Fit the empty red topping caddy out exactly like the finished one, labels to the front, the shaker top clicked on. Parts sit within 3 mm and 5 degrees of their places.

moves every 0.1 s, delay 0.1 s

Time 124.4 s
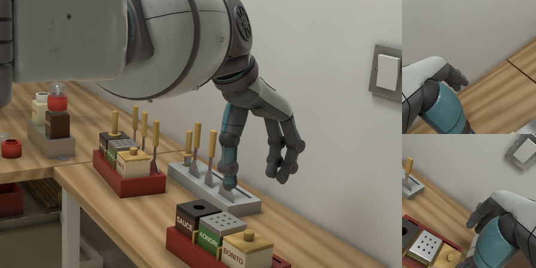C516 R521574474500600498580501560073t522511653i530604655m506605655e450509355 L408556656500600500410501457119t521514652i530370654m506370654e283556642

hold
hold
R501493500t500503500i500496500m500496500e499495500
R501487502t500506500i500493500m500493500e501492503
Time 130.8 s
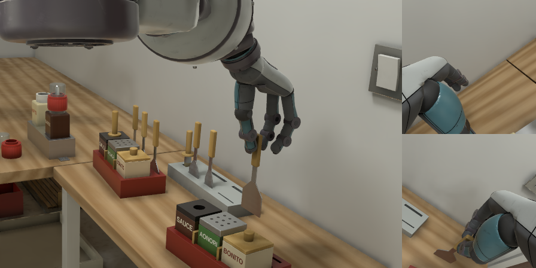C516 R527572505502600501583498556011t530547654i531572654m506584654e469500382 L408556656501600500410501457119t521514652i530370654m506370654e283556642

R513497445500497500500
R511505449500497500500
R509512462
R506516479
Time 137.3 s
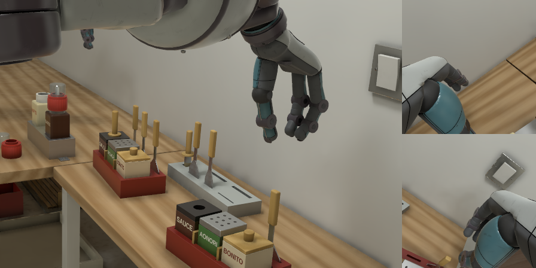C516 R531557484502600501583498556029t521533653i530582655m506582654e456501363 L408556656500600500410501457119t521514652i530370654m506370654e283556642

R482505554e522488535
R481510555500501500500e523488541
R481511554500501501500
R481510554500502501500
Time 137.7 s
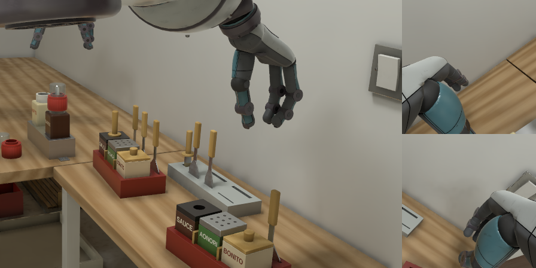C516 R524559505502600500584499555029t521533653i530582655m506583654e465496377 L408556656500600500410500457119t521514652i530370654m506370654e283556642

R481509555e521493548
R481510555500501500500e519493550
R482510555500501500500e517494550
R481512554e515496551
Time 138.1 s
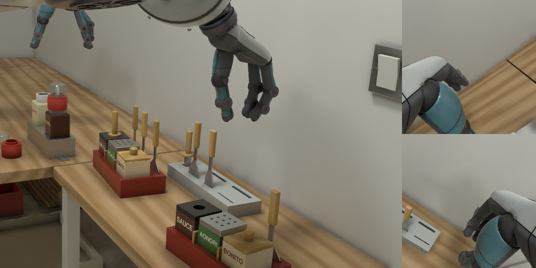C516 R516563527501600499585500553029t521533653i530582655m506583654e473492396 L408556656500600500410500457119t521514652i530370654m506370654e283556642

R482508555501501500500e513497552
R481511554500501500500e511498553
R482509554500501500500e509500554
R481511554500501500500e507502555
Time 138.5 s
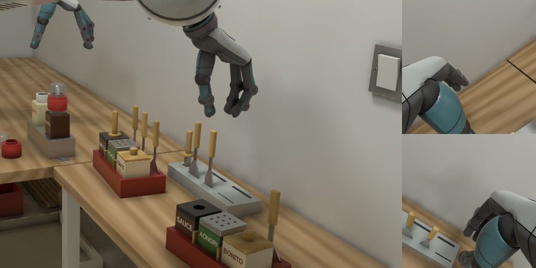C516 R509567549500600499586500552029t521533653i530582655m506583654e479491417 L408556656500600500410500457119t521514652i530370654m506370654e283556642

R482512554501502500500e504502555
R483514551
R484517545500501500500
R489516531
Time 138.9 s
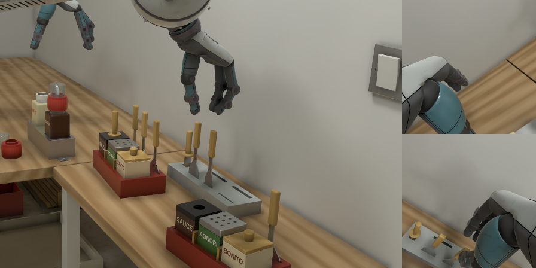C516 R502572570500600499587501550029t521533653i530582655m506583654e481492439 L408556656500600500410500457119t521514652i530370654m506370654e283556642

R494515518e500507520
R498510506e500503507
hold
hold
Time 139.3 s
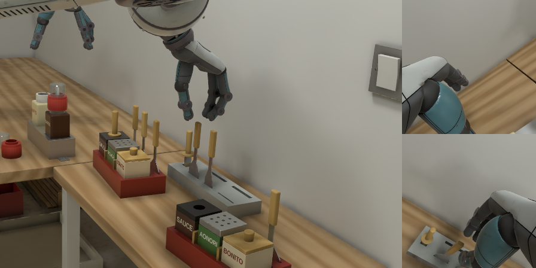C516 R499577577500600499587501550029t521533653i530582655m506583654e481495450 L408556656500600500410500457119t521514652i530370654m506370654e283556642

hold
hold
R501506500t500499500i500501500m500501500
R501512500
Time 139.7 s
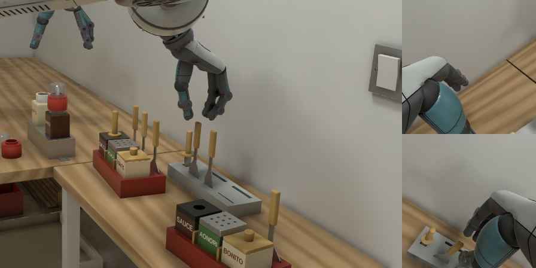C516 R499577577500600499587500550029t521533653i530582655m506583654e481495449 L408556656500600500410501457119t521514652i530370654m506370654e283556642

R501519500500501501500
R501520501
R500520501e501508504
R500516501
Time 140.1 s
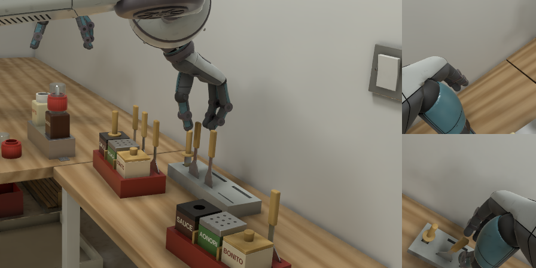C516 R500583577499600499587501549030t521533653i530583655m506583654e482499450 L408556656500600500410501457119t521514652i530370654m506370654e283556642

R500508501
hold
hold
hold
Rt507505501i500496500
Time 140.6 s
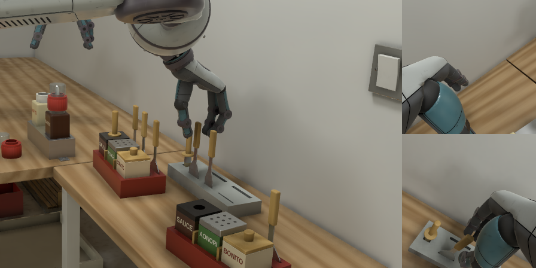C516 R500588577499600499587501549030t521533653i530583655m506583654e482501451 L408556656500600500410501457119t521514652i530370654m506370654e283556642

Rt506503502i501494499
Rt506503501i501494499
Rt503506500i500493499
Rt502508500i500494499
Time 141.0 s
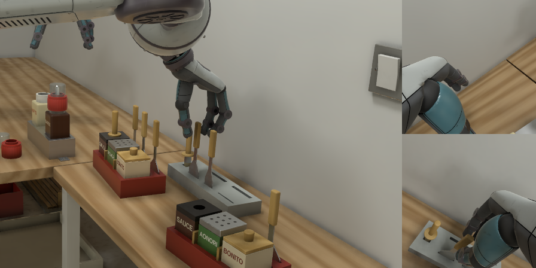C516 R500588577499600499587501549025t527536654i531578654m506583654e482501451 L408556656500600500410500457119t521514652i530370654m506370654e283556642

Rt501508500i500494499
Rt501507499i500493498
Rt501504499i500494498
Rt501507498i499493498
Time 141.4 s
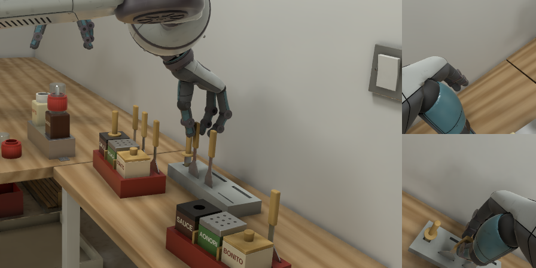C516 R500588577499600499587501549013t529544654i531571653m506583654e482501451 L408556656500600500410500457119t521514652i530370654m506370654e283556642

Rt502511497
Rt502513497
Rt502513496i499493497
Rt502514496i500491497
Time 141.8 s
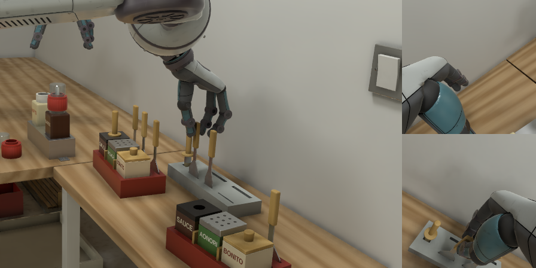C516 R500588577499600499587501549011t530546654i530571653m506583654e482501451 L408556656500600500410501457119t521514652i530370654m506370654e283556642

R500497500i500491497
R500489500
R500480500
R500473500
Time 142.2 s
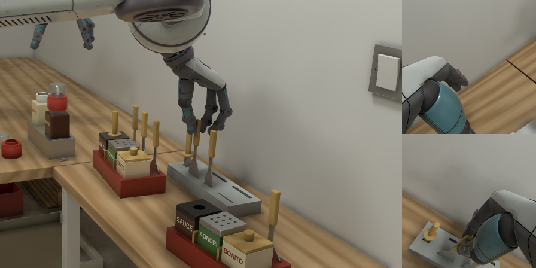C516 R500585577499600500587501549011t530547654i530572654m506583654e482500451 L408556656500600500410500457119t521514652i530370654m506370654e283556642

R499466500e497482495
R500457500e496474495
R500450496e494472492
R500447489e495475483
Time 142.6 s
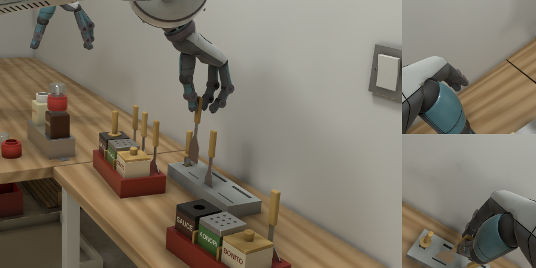C516 R500570577499600500587501549011t530547654i530572654m506583654e481493449 L408556656500600500410500457119t521514652i530370654m506370654e283556642

R500457475500499500500e496479470
R501472460e497485457
R501491448500498500500e498495448
R501501444500498500500
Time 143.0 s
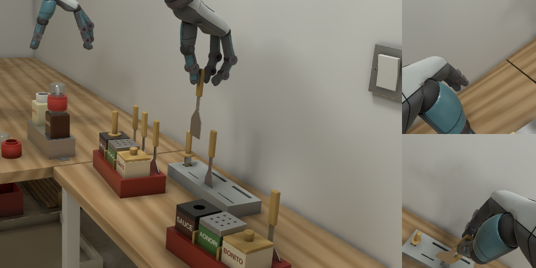C516 R500556565500600500587500550011t530547654i530572654m506583654e479484438 L408556657501600500410501457119t521514652i530370654m506370654e283556642

R502505444500498500500
R502508444500498501500e494510442
R505508445500497501500e491510444
R509508445e488509444
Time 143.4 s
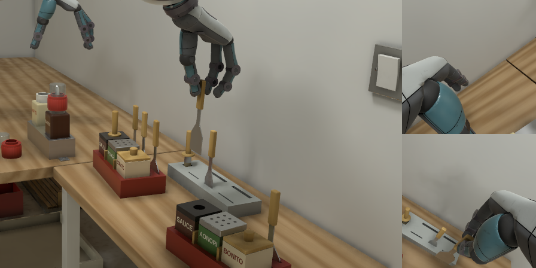C516 R501557543500600501585500553011t530547654i530572654m506583654e477487415 L408556656501600500410501457119t521514652i530370654m506370654e283557642

R513508446499498500500e487513446
R517509446499498500500e485515448
R521509448500497500500e483516451
R525509450500497500500e482516454
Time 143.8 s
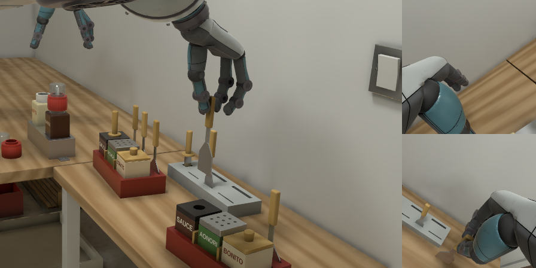C516 R506561521500600500583500556011t530547654i530572654m506583654e472492393 L408556656501600500410501457119t521514652i530370654m506370654e283556642

R527509452500498500500e482515459
R529510453500498500500e482514463
R526519458500498500500e484516468
R520529467500498500500e488517476
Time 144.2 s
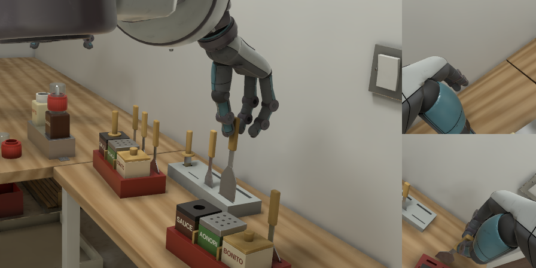C516 R517565502500600501581499559011t530547654i530572654m506583654e464498376 L408556656501600500410501457119t521514652i530370654m506370654e283556642

R513533480e494515486
R506528492e499510495
R502516499
R499508501
